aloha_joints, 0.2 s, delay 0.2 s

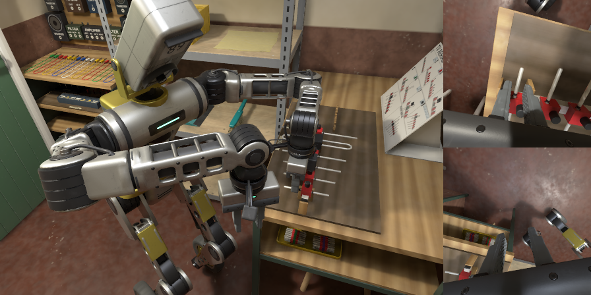R joints 117 19 -102 85 -65 89 96, 455 -50 1010, 0 0 -100, -54 -84 0, 35. L joints 85 51 -78 113 -90 98 -91, 405 201 910, 0 0 -100, -45 89 0, 18. Torso joints 336. Base. Camera 743 -359 1547, -60 52 -61, 68 73 -5
[1.484, 0.894, -1.364, 1.973, -1.570, 1.717, -1.596, 0.17, 2.034, 0.327, -1.785, 1.484, -1.131, 1.557, 1.673, 0.32, 0.336, 0.000, 0.000, 0.000]

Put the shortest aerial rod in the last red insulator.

[1.704, 0.803, -1.392, 1.839, -1.401, 1.810, -1.605, 0.64, 2.030, 0.328, -1.788, 1.488, -1.135, 1.551, 1.676, 0.32, 0.339, 0.000, 0.000, 0.000]
